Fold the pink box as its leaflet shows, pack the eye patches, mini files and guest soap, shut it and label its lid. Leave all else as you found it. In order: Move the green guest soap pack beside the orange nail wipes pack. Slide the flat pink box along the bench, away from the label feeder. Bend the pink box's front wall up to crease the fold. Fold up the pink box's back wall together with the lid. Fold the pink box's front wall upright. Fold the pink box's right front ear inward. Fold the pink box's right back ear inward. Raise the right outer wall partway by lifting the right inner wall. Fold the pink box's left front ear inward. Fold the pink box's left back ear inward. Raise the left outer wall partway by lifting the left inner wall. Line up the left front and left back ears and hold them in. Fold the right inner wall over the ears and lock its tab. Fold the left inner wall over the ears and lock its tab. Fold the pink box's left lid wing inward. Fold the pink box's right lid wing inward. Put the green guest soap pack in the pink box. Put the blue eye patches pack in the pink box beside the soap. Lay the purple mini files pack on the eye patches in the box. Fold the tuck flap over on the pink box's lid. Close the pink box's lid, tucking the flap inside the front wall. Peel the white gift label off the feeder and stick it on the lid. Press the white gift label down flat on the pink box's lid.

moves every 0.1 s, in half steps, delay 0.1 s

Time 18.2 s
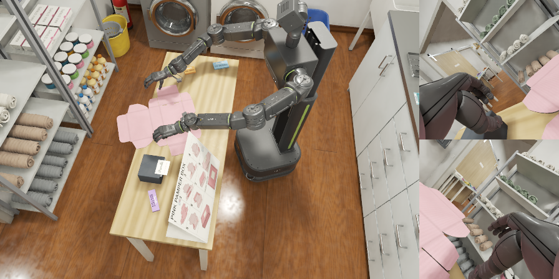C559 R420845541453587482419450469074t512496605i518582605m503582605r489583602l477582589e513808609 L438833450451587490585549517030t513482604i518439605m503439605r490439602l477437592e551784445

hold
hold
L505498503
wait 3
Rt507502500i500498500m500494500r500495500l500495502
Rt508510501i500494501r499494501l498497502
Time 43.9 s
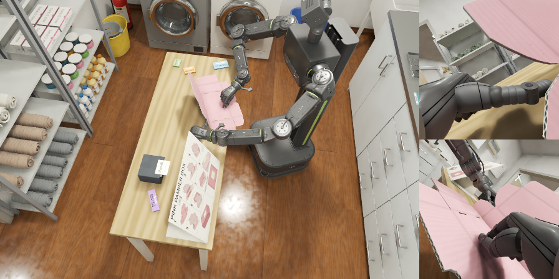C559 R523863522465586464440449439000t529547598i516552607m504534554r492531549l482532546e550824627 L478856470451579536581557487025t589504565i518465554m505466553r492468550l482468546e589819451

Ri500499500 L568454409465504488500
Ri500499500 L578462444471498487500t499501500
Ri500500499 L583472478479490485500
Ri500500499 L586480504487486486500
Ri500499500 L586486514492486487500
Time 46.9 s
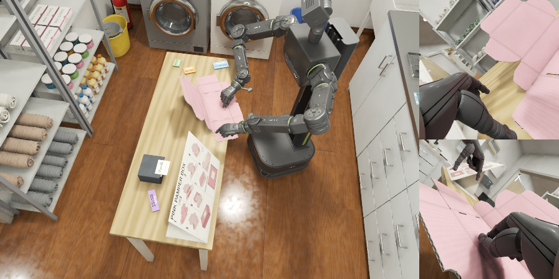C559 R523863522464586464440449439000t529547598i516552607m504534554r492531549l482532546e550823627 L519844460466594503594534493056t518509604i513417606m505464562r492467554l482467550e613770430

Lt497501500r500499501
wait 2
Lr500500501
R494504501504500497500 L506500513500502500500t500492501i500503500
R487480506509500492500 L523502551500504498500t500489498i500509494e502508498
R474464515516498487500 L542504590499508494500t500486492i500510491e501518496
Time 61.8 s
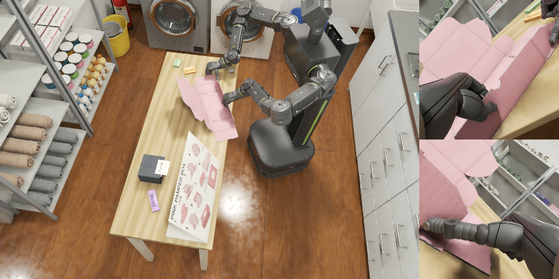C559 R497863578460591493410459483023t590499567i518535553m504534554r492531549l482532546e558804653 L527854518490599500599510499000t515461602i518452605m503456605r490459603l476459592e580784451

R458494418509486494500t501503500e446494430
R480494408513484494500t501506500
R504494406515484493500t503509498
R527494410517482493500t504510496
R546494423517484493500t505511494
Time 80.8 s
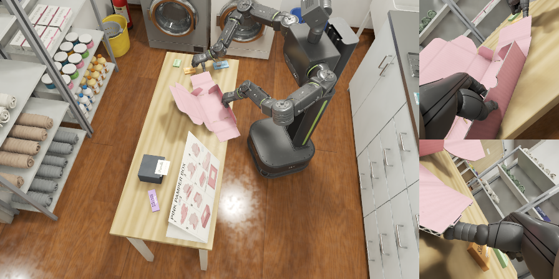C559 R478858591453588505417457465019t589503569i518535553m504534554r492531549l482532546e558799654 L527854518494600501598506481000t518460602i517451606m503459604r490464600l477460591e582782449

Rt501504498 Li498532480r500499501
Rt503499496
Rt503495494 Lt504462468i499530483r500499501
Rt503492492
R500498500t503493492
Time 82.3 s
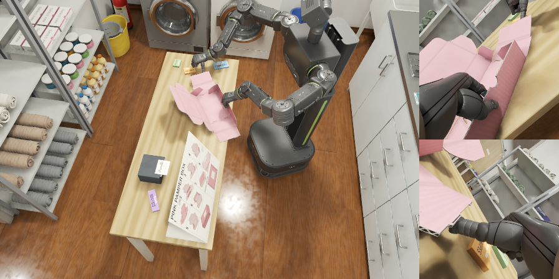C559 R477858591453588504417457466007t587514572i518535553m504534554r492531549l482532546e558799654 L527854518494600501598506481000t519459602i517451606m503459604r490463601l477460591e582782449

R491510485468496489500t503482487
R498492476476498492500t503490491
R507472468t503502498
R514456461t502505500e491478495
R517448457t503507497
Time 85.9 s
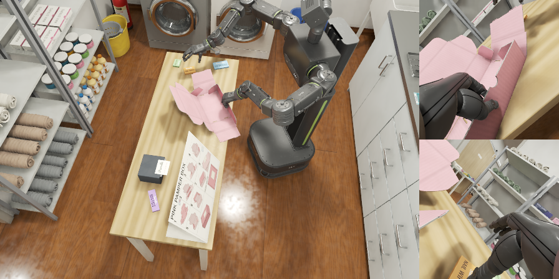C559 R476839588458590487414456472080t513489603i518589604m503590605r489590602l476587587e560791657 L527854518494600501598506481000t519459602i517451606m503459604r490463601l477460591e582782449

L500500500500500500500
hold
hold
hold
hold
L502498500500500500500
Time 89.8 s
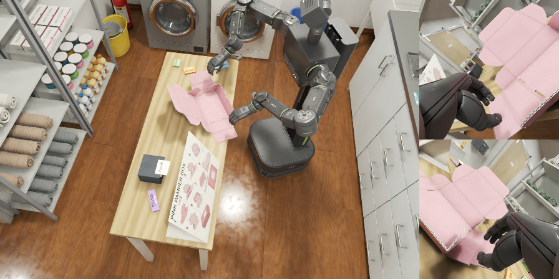C559 R511836559479597487419475446023t513523603i518558605m503560605r490561602l477564592e554786651 L535844479471595491591530529024t513479605i517443605m504443605r490442602l477440591e606779431

hold
R513498492
L504500497498498500500
hold
hold
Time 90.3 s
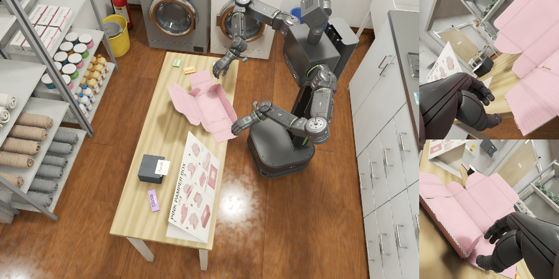C559 R517835554483598488421479442029t512518604i518561605m503560605r490561602l477563592e551785648 L536845467468594488588534534024t513479605i517443605m504443605r490442602l477440591e617783427

L502498500
hold
hold
L500498502
R502500502 L498498502
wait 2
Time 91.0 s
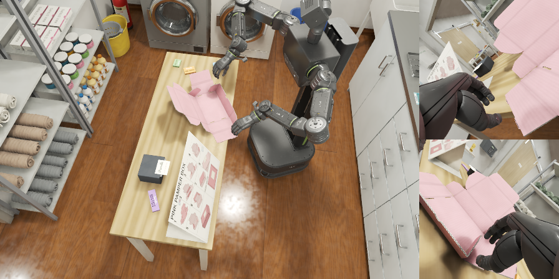C559 R517835554483598488421479442029t512518604i518561605m503560605r490561602l477563592e551785648 L536845467468594487587534534024t513479605i517443605m504443605r490442602l477440591e617783427

hold
R502498502
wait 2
R517510469498500502500t500505500i500495500m500495500r500495500l500495500
R532522436495500505500
R542536410493500507500t500505500i500495500m500496500r500495500l500495500
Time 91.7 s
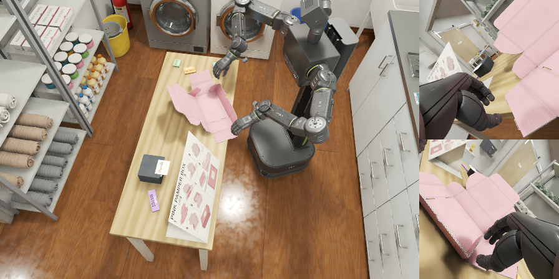C559 R518836552483598488421479442025t512521604i518558605m503558606r490558602l476560592e551785647 L536845467468594487587534534024t513479605i517443605m504443605r490442602l477440591e617783427

R541542404493500509500t501511498i500494499m500497499r500498500e448538407
R526552425t500501500i500499500m500499500
R506560450t501507498i500495499m500497499
R489568473t500496501i500502500m500501500
R482566487m500501500
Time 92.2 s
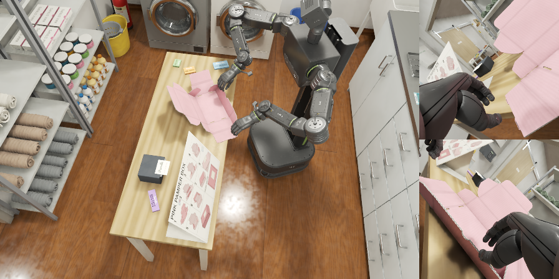C559 R523846537479596485422474443011t513529603i518552605m503553605r490555602l476557592e542792632 L536845467468594487587534534024t513479605i517443605m504443605r490442602l477440591e616783427

R485548494 L502498502
R491526497
hold
hold
hold
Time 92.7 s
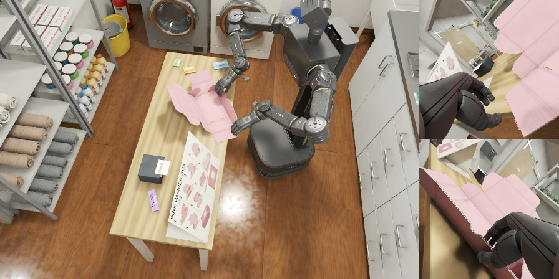C559 R521853536478596485422473443018t513524604i518555605m503555605r490555602l476557592e542798629 L536845467468594487587534534024t513479605i517443605m504443605r490442602l477440591e617783427

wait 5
L503500504t514515500i500511500m500514499r500513499l500513500
Lt520527498i500520492m500519490r501519492l502518496
Lt519529496i499520492m501519489r501519491l504517495
L502498502t519520494i499515491m501517487r502517489l506515492
Lt519509493i499511491m501514486r502515487l506514491
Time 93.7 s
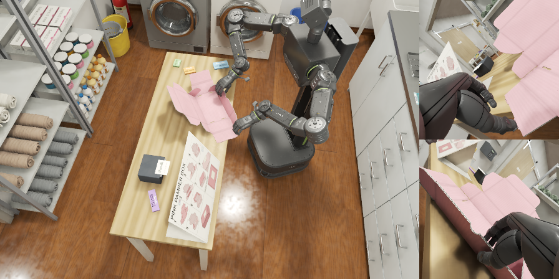C559 R520853536478596485422473443018t513524604i518555605m503555605r490555602l476557592e542798629 L536845467468594487587534534029t531502604i517461599m503461597r491460595l479457588e616783427

Lt521502492m500513484r502513486l505513489
Lt521498490i499505493m500508487r501511485l505511488
Lt521496489i499503494m500503490r501507487l504507490
Lt518496488i500502494m500500492r500503490l503504492
Lt516496488i500502494m500499493r500500493l502501493
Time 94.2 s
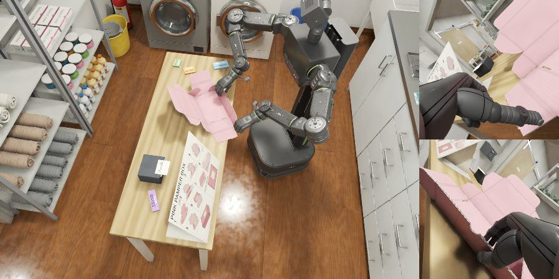C559 R520853536478596485422473443018t513524604i518555605m503555605r490555602l476557592e542798629 L536845467468594487587534534021t564509590i516473588m505478576r493480574l485476573e617783427

Lt516494486i500501494m500498494r499499494l502500494
Lt515493485i500501494m500498494r499498494l502500494
Li500500494m500498494r499498495l502499494
Li500500494m500497494r500497495l502499494
Rt500503500i500499500m500498500r500497500l500496500 Li500500494m500497495r500497495l502499494
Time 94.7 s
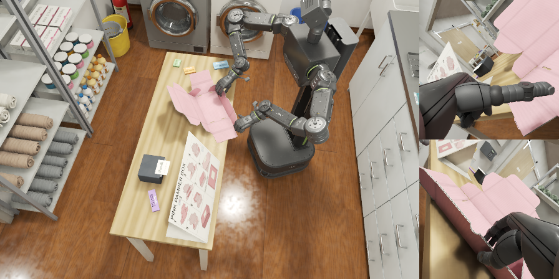C559 R520853536478596485422473443018t513524604i518555605m503555605r490555602l476557592e542798629 L536845467468594487587534534013t589501569i516475577m505475565r493479562l485477563e617783427

Rt500505500i500496500m500496500r500495500l500494500 Li500499494m500496495r499497495l501498494
Rt500505500m500495500r500495500l501494500 Li500499494m500496495r499496496l501498495
Rt500505500i500496500m500495500r500495500l501494500 Li500498494m500496495r499496496l500498495
Rt500504500i500496500m500495500r500495500l500494500 Li500498495m500496496r499496496l500498495
Rt500505500i500496500m500495500r500495500l500494500 Li500498495r499496496l500498495
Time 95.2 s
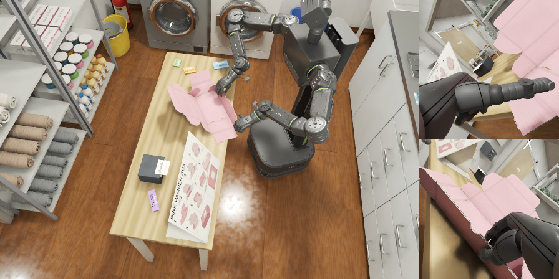C559 R520853536478596485422473443008t513529605i518551605m503550605r490550602l477550592e542798629 L536845467468594487587534534016t590500567i516474567m505469556r493473554l485475554e617783427

Rt500505500i500496500m500495500r500495500 Li501497495r499496497l500497496
Rt500505500i500496500m500495500r500496500 Li501497495l499497496
Rt500509497i500496499m500498499r500497500 Li501497495l499497497
Rt503528485i499486494m501494496 Li500497496l499497497
Rt507541469i498477487m501489493 Li500496496
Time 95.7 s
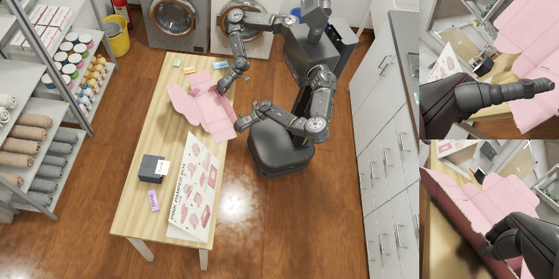C559 R520853536478596485422473443000t513533605i518547606m503544606r490543602l477544592e542798629 L536845467468594487587534534019t590500567i517469559m505467554r492468549l483470547e617783427

Rt508543465i498474484m501487492 Li500496496
Ri497472483m501485491r500498500l500498500
Rt506540467r501492496
hold
Rr502493496
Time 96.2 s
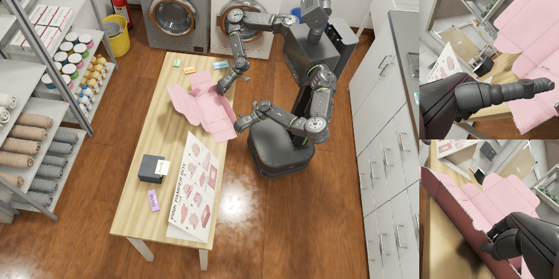C559 R520853536478596484422473443000t515537603i518547605m502544605r489541602l477542592e542798629 L536845467468594487587534534022t590500567i517464553m505467554r492468549l482468546e617783427

hold
hold
R519498507i498472483r500495497 L503498504500502500500
R535498512e503502506
R535506514e503502506
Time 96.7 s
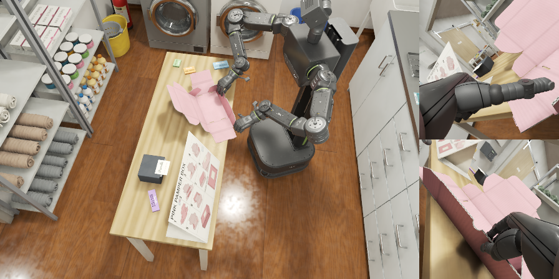C559 R521853536478596484422473443000t515537603i518547605m502544605r490540602l477542592e542798630 L536845467468594487587534534022t590500567i517464553m505467554r492468549l482468546e617783427

R522514510 L505498503
R502516502505500493500
R487516496511502484500t504540467i498471482r501497499
R476514492516502475500
R470512489520502472500
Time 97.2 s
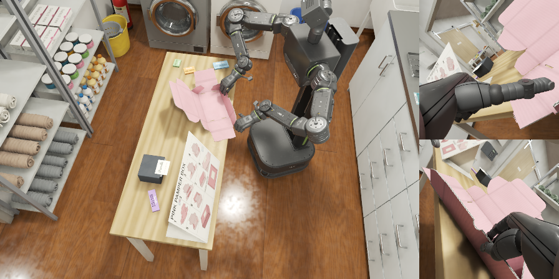C559 R525854537480597486422475443000t515537603i517547605m502543604r489538601l477542592e542798630 L537845467468594488588534534022t590500567i517464553m505467554r492468549l482468546e617783427

R474514490514500477500t507542465i498474485m502488494r501496498
R483516493510500486500
R491516497
hold
hold
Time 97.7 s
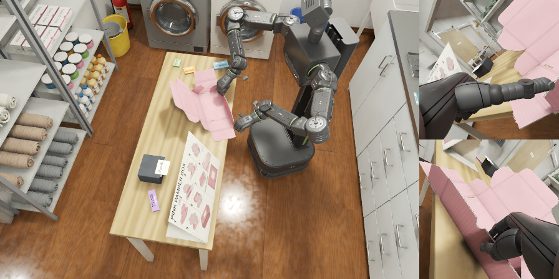C559 R521853536492599494419490442000t516537603i518547605m503542604r490538601l477542592e540793626 L536845468468594488588534534021t590500567i517464553m505467554r492468549l482468546e616783427

hold
hold
hold
L498500498
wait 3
L507536515497502509500
Re499508494 L509572529494502515500e469558509
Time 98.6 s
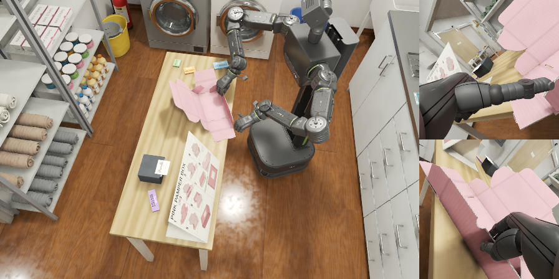C559 R521853536492599494419490442000t516538603i518547605m503543604r490538601l477542592e540793626 L536845467468594488588534534021t590500567i517464553m505467554r492468549l482468546e617783427

L496600527494502515500e454574518
L474604513
L448578491499502506500
L431544477500504502500
L417516480500506498500e461498519
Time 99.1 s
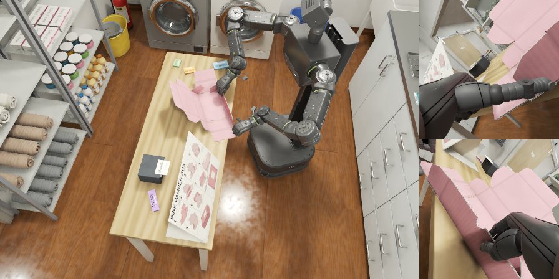C559 R521853536492599494419490442000t516538603i518547605m503543604r490538601l477542592e540793626 L533861470461591485585542532021t590500567i517464553m505467554r492468549l482468546e609794430

L412502493499508496500e451490524
L412496517499510494500e437488535
L417494538496512490500t500498501e430488542
L431494560492514489500t500496502e425486549
L448494576489516486500t500493502e426482553
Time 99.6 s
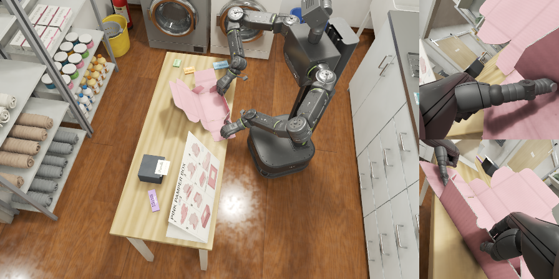C559 R521853536492599494419490442000t516538603i518547605m503543604r490538601l477542592e540793626 L517863470463592487588539526024t590502566i517464553m505467554r492468549l482468546e599794435

L472494586489518486500t500492502e439482547
L493494588489518486500t500493500e448484543
L518496580490516488500t501496498e463484533
L531498566492514489500t502499497
L532498543495510493500t502502497
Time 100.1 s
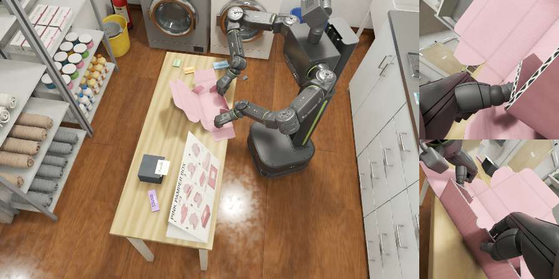C559 R521853536492599494419490442000t516538603i518547605m503543604r490538601l477542592e540793626 L511862486470594484594532513015t589493569i517464553m505467554r492468549l482468546e587790444

L522500523t500504498
L514500510t498506498
Lt498506499
L509502505t500505498
L506502499500500500500t503501496
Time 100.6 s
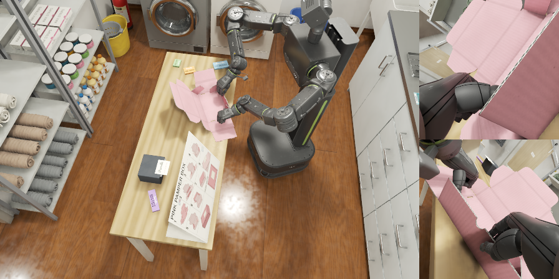C559 R521853536492600494420490441000t516537603i518547605m503543604r490539601l477542592e540793626 L515862491472595483595530509013t588491569i517464553m505467554r492468549l482468546e586789445

L486504476503496504500
L463504449506490509500t504503495
L461504415511484514500t503505494e530510473
L472504393513482516500t502505496
L474500381513488516500t499508501
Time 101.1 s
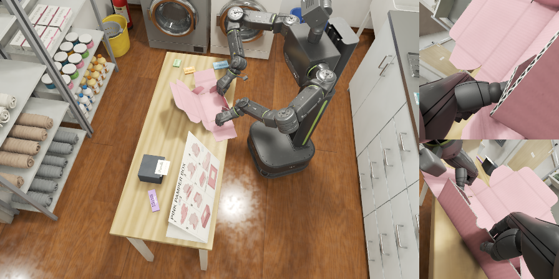C559 R521853536492599494420490441000t516538603i518547605m503543605r490539601l477542592e540793626 L512862486470594485594532514014t591492564i517464553m505467554r492468549l482468546e588791443

L463494378514498512500t498505504
L443488380514508508500t498504504e540496471
L424486385513518504500e514488489
L410490398511522502500
L398498412509524503500
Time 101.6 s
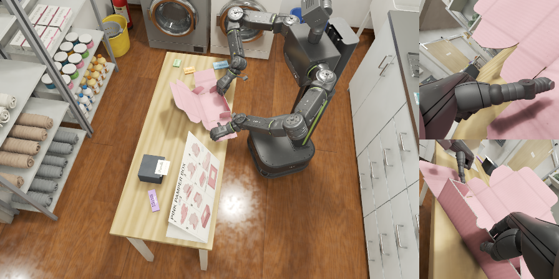C559 R521853536492600494420490442000t516538603i518547605m503543605r490539601l477542592e540793626 L503861463464593493591537518022t590500566i517464553m505467554r492468549l482468546e596791437

L386512440507524503500
L384524471504522501500
L406526522502518502500
L439520561
L495508564500500502500
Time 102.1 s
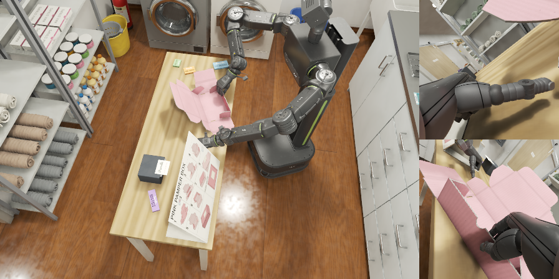C559 R521853536492600494419490442000t516538603i518547605m503543605r490539601l477542592e540792626 L482864452463593504593537506022t590500567i517464553m505467554r492468549l482468546e585795447

L542498544498490502500
L575486526498480500500e546474448
L587476522497474496500e546460450
L583468535497466492500
L575468548494460491500t500501499
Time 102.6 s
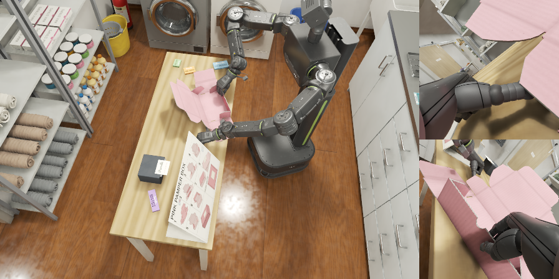C559 R521853536492600494420490442000t516538603i518547605m503543605r490539601l477542592e540792626 L488863461462593500592537511021t590500567i517464553m505467554r492468549l482468546e588794443

L560468565490456490500t501502497
L541474574486454492500t503500495
L514486581483456493500t504497495e430490569
L489498579481460495500t504494496e423502586
L468514564485470494500t502492499e424514592
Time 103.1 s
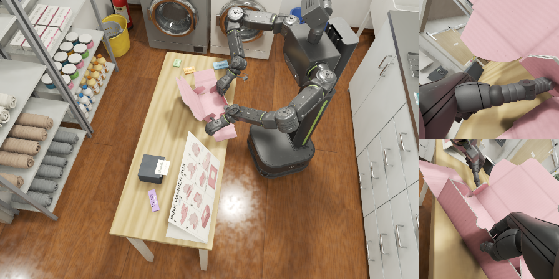C559 R521853536492600494420490442000t516538603i518547605m503543605r490539601l477542592e540793626 L499857472469594484587535535021t590499566i517464553m505467554r492468549l482468546e585788445

L461524547489482496500t499494501
L468524528t497499504
L480516514t494504506
L490508504498498500500t493506507
L497502496500500500500t493506506
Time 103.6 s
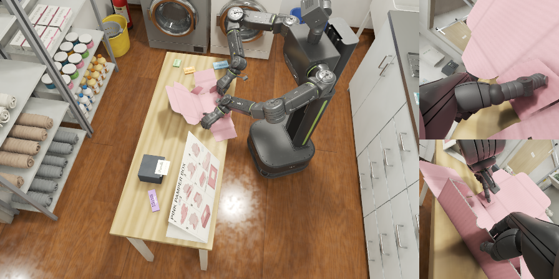C559 R521853536492600494420490441000t516538603i518547605m503543605r490539601l477542592e540793626 L493860481474593474583536544016t590494568i517464553m505467554r492468549l482468546e575791458

L517484481502504502500t496500504
L534466464506512501500t500490502
L533460444511520502500t501486501
L521464434514526502500t501486501e566470422
L514470427514526502500t504499496e565476430
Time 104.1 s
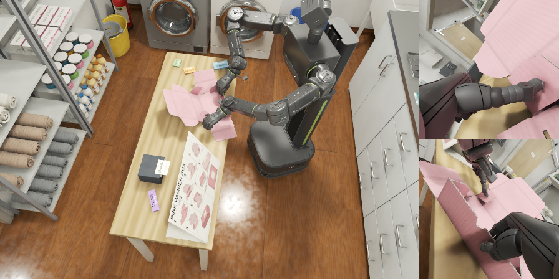C559 R521853536492599494420490441000t516538603i518547605m503543605r490539601l477542592e540793626 L496857477472593478584535541012t586490572i517464553m505467554r492468549l482468546e580789452

L520472428512518502500t504510495e565476438
L542464436509502503500t503513496e564478445
L562460447503486504500t501511498e563474451
L555466466
L533480482500488502500
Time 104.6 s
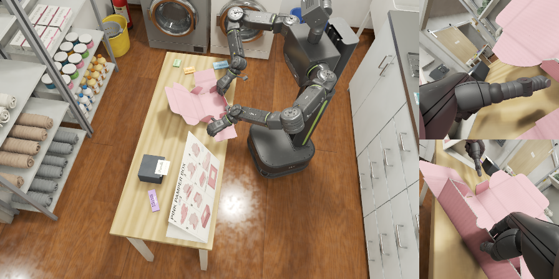C559 R521853536492600494420490441000t516538603i518547605m503543605r490539601l477542592e540793626 L502850464469594487587534536019t590497568i517464553m505467554r492468549l482468546e593784439

L513492494500494500500
hold
hold
hold
R502516498502488498500 L530502475499504504500
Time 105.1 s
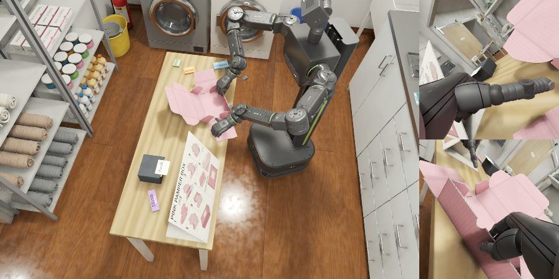C559 R521853536492600494420490441000t516538603i518547605m503543605r490539601l477542592e540793626 L507847462469594485585534540022t590500567i517464553m505467554r492468549l482468546e596782437

R500516498502478498500 L560502447495508509500
R502508500502476500500 L587502424496512513500
R502500500 L595504417494514513500e637532436
R502490498 L588520418496512511500e627536448
R504482497 L574540421495510509500e602536468
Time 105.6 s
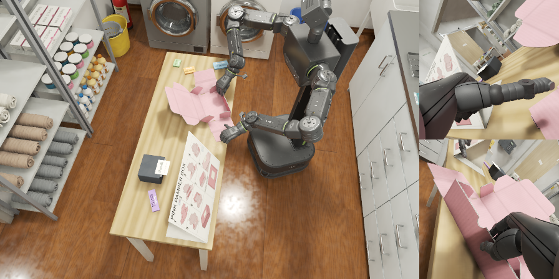C559 R521853536493600494426491433000t517538603i518548605m503542605r490537601l477542592e541792628 L519848451462591485585541534022t590500567i517464553m505467554r492468549l482468546e611785429

R504472499t504540466i498472483m501488492r501498499 L551562432
R505468503 L534574450
R503468504e500478500 L519576470
R503472504e500478498 L508568488
R503480504 L504548497
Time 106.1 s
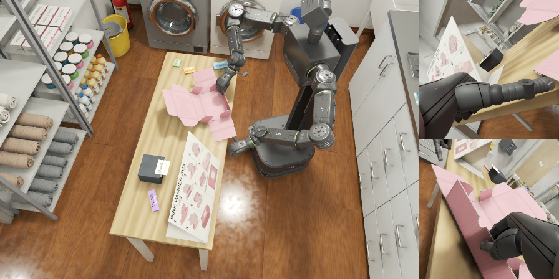C559 R521848536493600494427491432000t517539603i518548606m504542605r491537601l477542592e541789628 L527860439459590485584544531022t590500567i517464553m505467554r492468549l482468546e624792425

R503488504
hold
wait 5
L501498504
hold
hold
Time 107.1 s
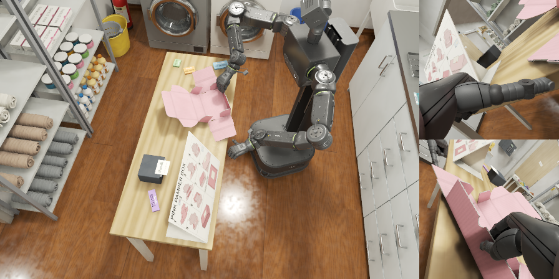C559 R521846536493600494427491432000t517539603i518548606m504542604r491537601l477542592e541786628 L527865439459590485584544531022t590500567i517464553m505467554r492468549l482468546e622794425

L502498502
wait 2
L499500518
L495500533
L492502548
R502502502 L490500550
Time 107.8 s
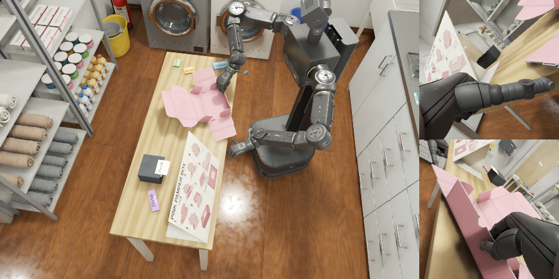C559 R521846536493600494427491432000t517539603i518548606m504542604r491537601l477542592e541786628 L527865441459590485584544531022t590500567i517464553m505467554r492468549l482468546e621795425

R500508500 L491498540
R500518500 L492494524
R500524500 L492490512
R500528502 L493486505t500500499e490488502
R500530502 L492486503t501500498
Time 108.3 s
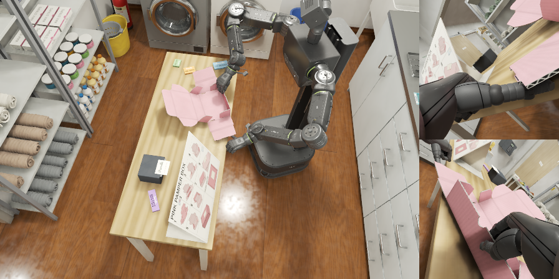C559 R521848536493600494427491432000t517539603i518548606m504542604r491537600l477542592e541788628 L525865448459590485584544531022t590500567i517464553m505467554r492468549l482468546e617796427

R500530502 L494486503t501499498
R500530500 L492486501t501495500
R500528500t503539467i498471483 L494486501t500493502
R502520500 Lt499491503
R502518502 Lt498493503
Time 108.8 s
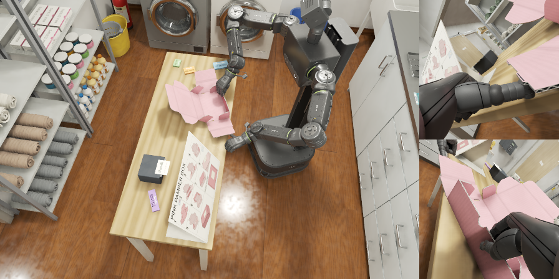C559 R521853536493600494427490433000t518539603i518548605m504542604r491537600l477542592e541791628 L523862448459590485585544530018t590496567i517464553m505467554r492468549l482468546e616794427

Lt498496502
Rt504539467i498472484r500498499 Lt499500500
R500516502502500498500 L498500500t502503496
Lt503504494
Lt503502494
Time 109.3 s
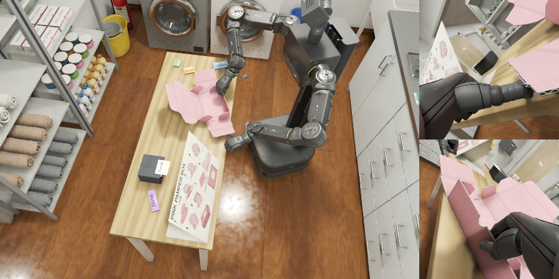C559 R521854536492599493427490432000t518539602i518549606m504542604r490536600l477542592e541792628 L523862448459590485584544530014t588492569i517464553m505467554r492468549l482468546e616794427

Lt503499496
Lt502495498
L499494504t500492500
L495478517t498492503
L491460530t497494504
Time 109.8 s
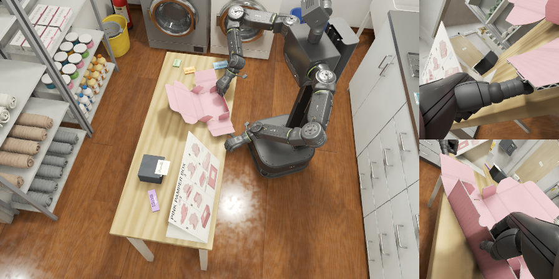C559 R521854536492599493427490432000t518539602i518549606m504542604r490536600l477542592e541792628 L523861448459590485584544530010t590488566i517464553m505467554r492468549l482468546e616794427

L487446543t497497505
L486442549t498500504
L483442558t499503501e471474509
L482444564t502507496e462474513
L479448570t504511491e451474522
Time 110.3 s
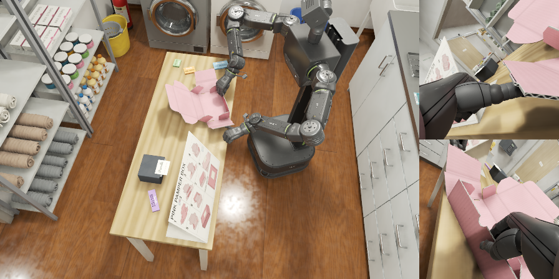C559 R521854536492599493427490432000t518539602i518549606m504542604r490536600l477542592e541792628 L520851456459590485584544530009t586487573i517464553m505467554r492468549l482468546e613790428

L478454575t504513491e445478525
L477464581t504510491e442484528
L476472583t503503494e435486535
L476484587t503497497
L478492573t502495498
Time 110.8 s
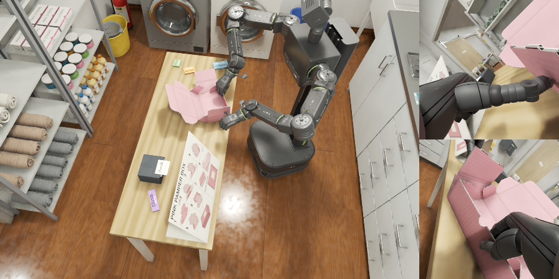C559 R521854536492599493427490432000t518539602i518549606m504542604r490536600l477542592e541792628 L516843472459590485584544531021t590499563i517464553m505467554r492468549l482468546e603786432

L496496513
L515494447t500498500
L531496395t500500501e585496453
L537494374t498502504e605496448
L539484372t496503505e612494453
